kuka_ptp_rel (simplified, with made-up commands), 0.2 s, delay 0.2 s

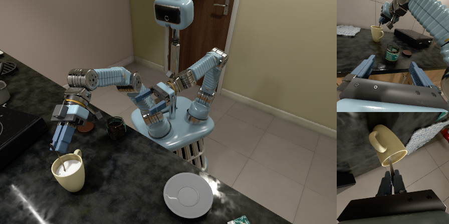R joints 14 8 -31 45 -2 54 12, 454 -698 150, 65 -57 -50, 75 58 33, 12. L joints -55 28 10 84 47 18 118, 317 -364 94, 11 -97 -21, -99 -11 0, 94. Torso joints 242. Camera 964 -658 611, -67 42 -62, 52 86 2

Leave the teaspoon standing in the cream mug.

R: PTP_REL {A1 -1.45, A2 -0.84, A3 0.35, A4 3.45, A5 -2.98, A6 -2.18, A7 -2.01}
R: GRIP(0.0)
